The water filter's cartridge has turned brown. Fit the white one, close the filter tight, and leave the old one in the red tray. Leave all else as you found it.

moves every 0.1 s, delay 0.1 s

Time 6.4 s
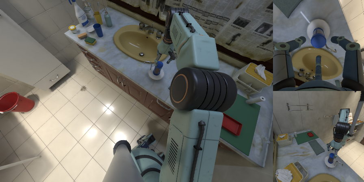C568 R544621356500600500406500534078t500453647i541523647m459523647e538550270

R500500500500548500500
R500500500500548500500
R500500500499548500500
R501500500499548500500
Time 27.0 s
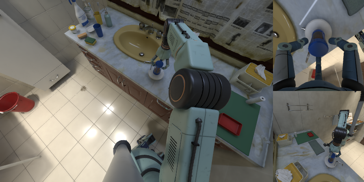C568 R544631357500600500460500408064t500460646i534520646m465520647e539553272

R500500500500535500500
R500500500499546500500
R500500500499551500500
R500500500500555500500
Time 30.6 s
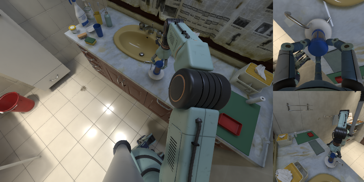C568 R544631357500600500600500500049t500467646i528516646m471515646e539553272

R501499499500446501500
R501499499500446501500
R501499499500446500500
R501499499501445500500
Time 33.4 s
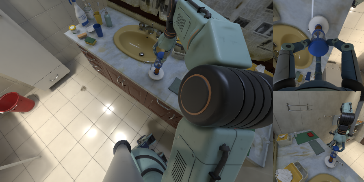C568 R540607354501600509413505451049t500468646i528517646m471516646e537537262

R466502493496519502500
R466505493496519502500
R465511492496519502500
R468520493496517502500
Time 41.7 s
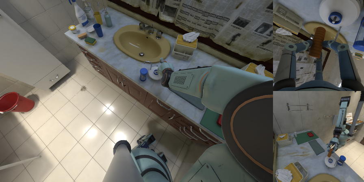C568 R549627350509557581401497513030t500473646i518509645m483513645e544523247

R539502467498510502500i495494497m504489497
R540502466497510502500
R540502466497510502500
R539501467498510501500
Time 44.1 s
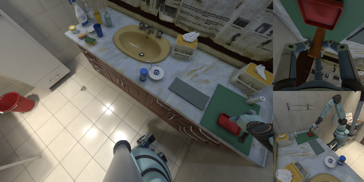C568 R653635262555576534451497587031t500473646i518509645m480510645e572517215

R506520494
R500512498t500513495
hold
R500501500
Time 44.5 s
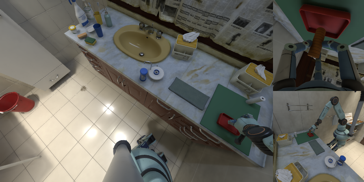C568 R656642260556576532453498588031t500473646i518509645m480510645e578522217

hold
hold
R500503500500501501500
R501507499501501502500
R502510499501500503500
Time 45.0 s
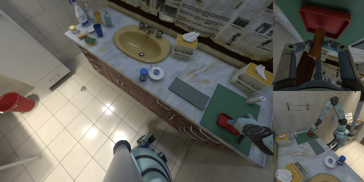C568 R656643260556577532453497588031t500473646i518509645m480510645e580523217

R502511499
R501510500501500501500
R500508500501500501500
R500505500
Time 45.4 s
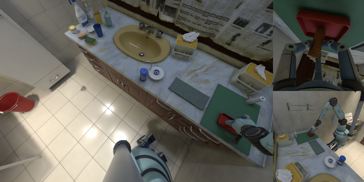C568 R657647260554578533453495588031t500473646i518509645m480510645e582525218

R500504500t500510496i499496499m505494497
Rt500503499i500499500m501498499
R500501500501499501500t500499500i501501500m499500500
Rt500497500i503502500m497501500
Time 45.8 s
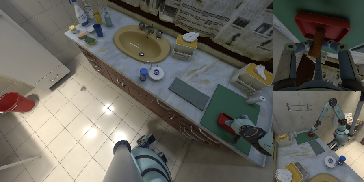C568 R657648260554578533453495588031t500472646i518509645m480511645e583526218

R500501500500500500500t500495500i505503500m496502500
Rt500490500i512507501m490506500
Rt500493500m491506501
Rt500497500i508505501m494504501
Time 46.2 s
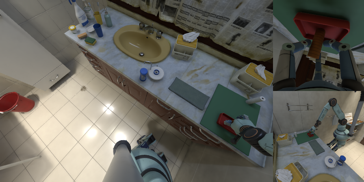C568 R657649260553578534453494588042t500467646i523512645m475513645e583526218

Ri504503501
hold
hold
R502488499499501500500t500498500i502502500m498502500
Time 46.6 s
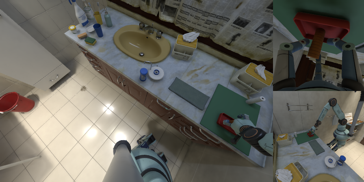C568 R657649260553578534453494588055t500464646i531517647m469517646e583526218

R503474499499501499500t500501500i500501500m500501500
R502461500499501499500t500501500
R504457503498501499500t500501500
R519469514498501499500
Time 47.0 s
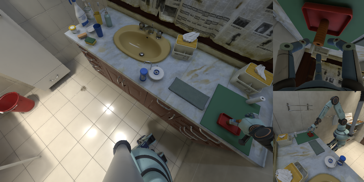C568 R658636259554578532454496589056t500464646i531519647m469518646e578521216

R534488525498500499500
R542499530
R543501532499499500500
R542501532499498500500
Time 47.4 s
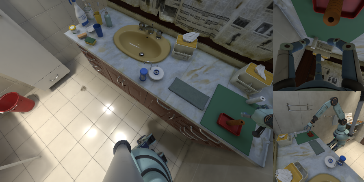C568 R672631270555578530454499589056t500464646i531518647m469518646e580523218

R543501531
R543502531499499499500
R543502531499498499500
R543502532
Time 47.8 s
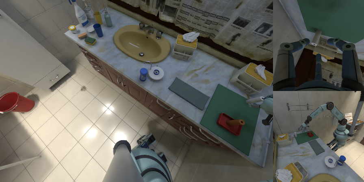C568 R691631284554579529452500588056t500464646i531518647m469518646e591537226

R541502531500498500500
R534502526501498500500
R525502518
R514501509501499499500
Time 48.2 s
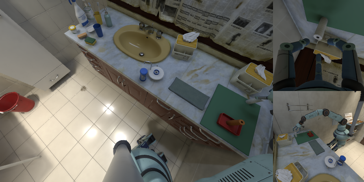C568 R707632296552580530450500586056t500464646i531518647m469518646e601559233

R505500503
hold
hold
hold
R502508498
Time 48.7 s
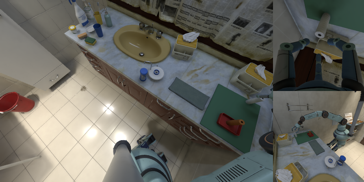C568 R709632297553579531449500586056t500464646i531518647m469518646e603565234

R503517496t500501500i499499500m501499500
R502525496m500499500
R501529497i500499500
R501529498
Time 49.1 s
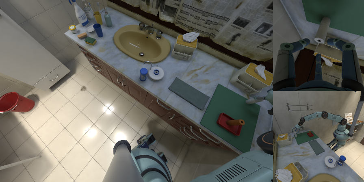C568 R710638296553579531449500586055t500465646i530518647m469518646e604568234

R501528499t500504500i497498500m504498500
R500523500t500504499i494497499m505497499
R500517500t500503500i497498500m503498500
R500509500t500505499i493496498m507496498
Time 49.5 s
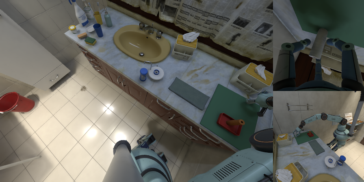C568 R710650296553579531449500586049t500468646i528516647m472516646e606574234

Rt500499500i500500501m500500501
Rt500500501
Rt500503501i497499501m502499501
Rt500504500i496498500m504498500
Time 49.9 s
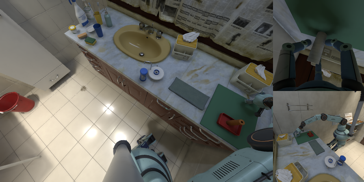C568 R710653296553579531449500586045t500469646i526515647m474515647e606576235

Rt500505500i495497500
Rt500505500i495497500m504498500
Ri495497500m504498500
Rt500500499i499499500m504498500
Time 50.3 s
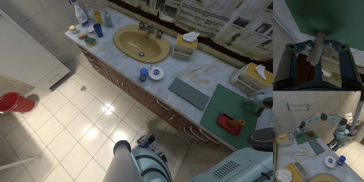C568 R710653296553579531449500586034t500474647i521512647m478513647e606576235

Rt500504498i495497497m504498498
Rt500510496i487492494m511493495
Rt500517493i480488489m517490490
Rt500517493i480488489m518489490
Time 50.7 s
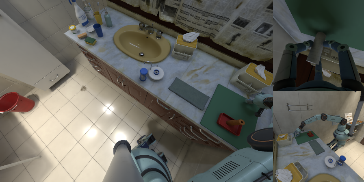C568 R710653296553579531449500586030t500475646i519512646m481511646e606576235

Ri482487489
Rm515489492
hold
Ri483486489m514489492
hold
R500499500
R500488500
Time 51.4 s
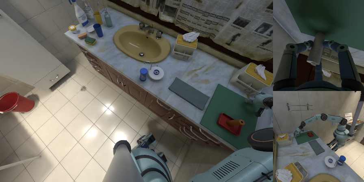C568 R710652296553579531449500586028t500476646i518512646m483511645e606576235

R498475501499500500500
R488464505499499500500t500517493m513489493
R476462509499497500500
R464471513498495500500i484486489m512489493
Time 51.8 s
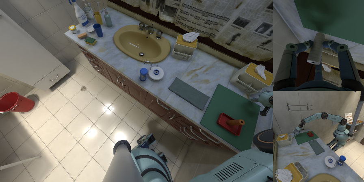C568 R708643297553579531449501586027t500476646i518511646m483511644e604568234

R455484516498493500500
R452493518498493501500
R450497518498492501500
R450499518498492501500i484485490
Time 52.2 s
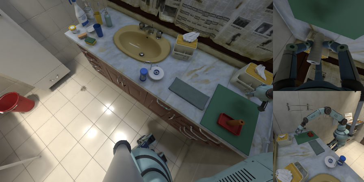C568 R690634303550580534441503581027t500476646i518511646m483510644e594550236

R450498518499492501500
R450498518499492502500
R451499517499492502500i485485490m511488494
R451499518499491502500
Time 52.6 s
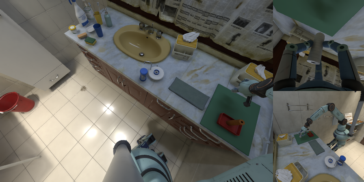C568 R668634311545581538432504573027t500476646i518511646m483510644e585539237

R451499518499491502500
R450499518499491502500
R450498519499491502500
R450498518499492502500
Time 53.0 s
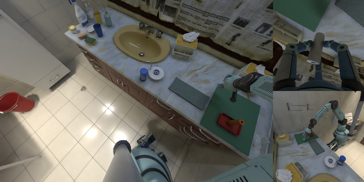C568 R646633319538582542423503563027t500475646i518510646m483510645e576532238

R450499518499492502500
R451499518499491501500
R451499519499491502500i485484490m510489494
R450498518499491502500
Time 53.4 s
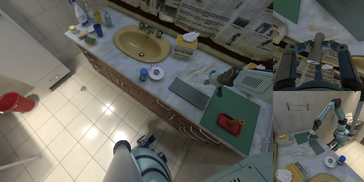C568 R624633327531584545415503553027t500475646i518510646m483510645e568528240

R449498518499491502500
R450499518499492502500
R451499518499492502500
R451499518499491502500
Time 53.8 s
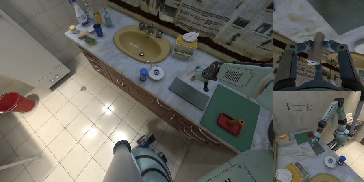C568 R602632335523585547409501542027t500475646i518510646m483510645e561526242

R450499519499491501500
R450499519499492501500t500518492i486484490m509489495
R450499518498492501500
R450499518498492501500
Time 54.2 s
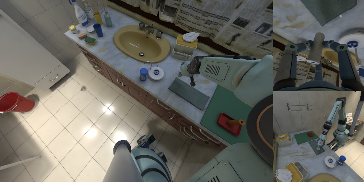C568 R580632343516586548405500530027t500475646i518510646m483510645e554525246

R451499518499492501500
R450498518499492501500
R451500518499492501500
R457507516500493500500
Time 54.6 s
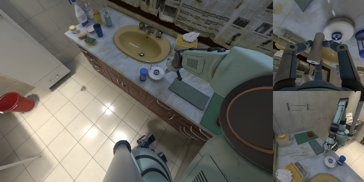C568 R558631351509587548402500519028t500475646i518510646m483510645e546527250

R467514512500495500500m508488495
R481516506500497501500
R494514502
R500508500
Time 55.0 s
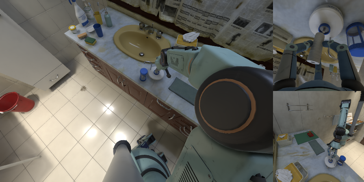C568 R544636356505588547401500511028t500475646i518510646m482509645e541531256

R500503500
R500501500
hold
hold
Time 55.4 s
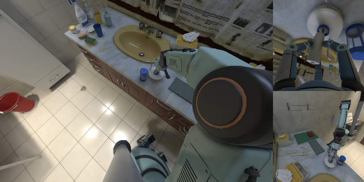C568 R543638357505588548401500511028t500475646i518510646m482509645e541532257

Ri487483490m508489495
hold
hold
R499501500499500500500
R497502501497500501500
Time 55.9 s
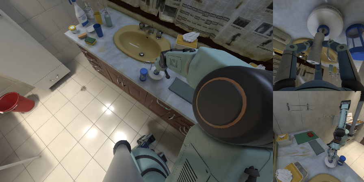C568 R543638357505588548401500511028t500475646i518509646m482509645e541532257

R496503502496500502500
R497504501497500502500
R499505501
R500506500
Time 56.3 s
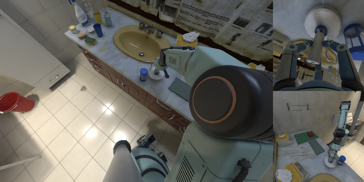C568 R542640357503590544401498511028t500475646i518509646m482509645e541533258

R500506500t500519491i487484490m507488495
R500506500
R500505499
R500505499
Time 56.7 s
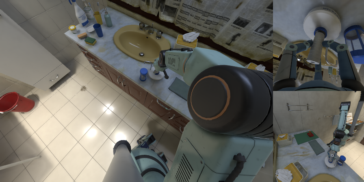C568 R542643357503590544401498511028t500475646i518509646m482509645e541535260

R500506500
R500506500
R500505500
R500505500
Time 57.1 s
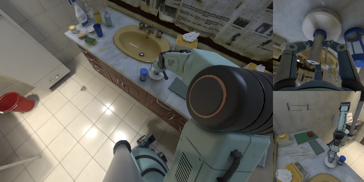C568 R542645357503590544401498511028t500475646i518509646m482509645e541536260

R500506500
R500506500
R500506500
R500500500
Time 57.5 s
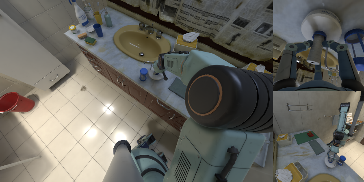C568 R542647357503590544401498511028t500475646i518509646m482508645e541537261

hold
hold
hold
hold
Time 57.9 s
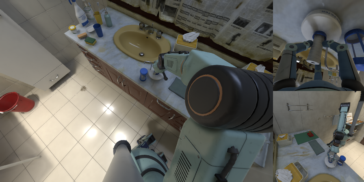C568 R542647357503590544401498511028t500475646i518509646m481508645e541537261

hold
Rt500514495i490491495m505493497
Rt500504499i497497499m502498500
Rt500499500i501501500m499501500
Rt500496500i503501500m497501500
Ri504501500m497501500
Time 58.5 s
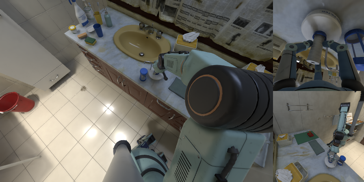C568 R542647357503590544401498511030t500474646i518511646m481509646e541537261

hold
Ri504502500m497502500
Rt500501500i503502500m497503500
R500497500t500497500i506504500m494506500
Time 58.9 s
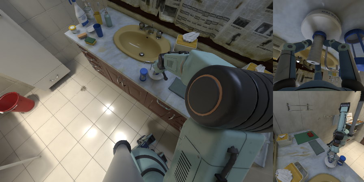C568 R542647357503590544401498511036t500471646i522512646m478510646e541537261

R500487500i505504500
R500474500t500496500
R498461499499498499500i502502500
R495456499498496499500t500493500i507504500m494504500
